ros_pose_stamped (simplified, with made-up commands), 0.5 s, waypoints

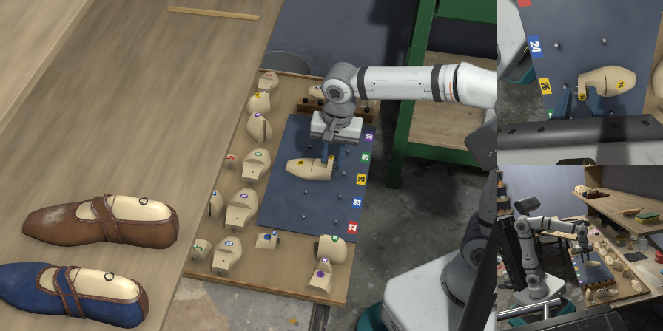R 368 236 70, 0 0 -100, 65 76 0, 27. Base. Camera -676 995 1293, 64 -33 -70, -46 -89 0
pose: {position: {x: 0.3677, y: 0.2363, z: 0.0705}, orientation: {x: 0.344, y: 0.939, z: -0.001, w: 0.001}}
gripper: {position: 0.0275}
base: {forward: 0.0000, left: 0.0000, turn_left: 0.000}

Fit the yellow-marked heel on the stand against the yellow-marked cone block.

pose: {position: {x: 0.4241, y: 0.2439, z: 0.1239}, orientation: {x: 0.407, y: 0.913, z: 0.030, w: 0.010}}
gripper: {position: 0.0575}
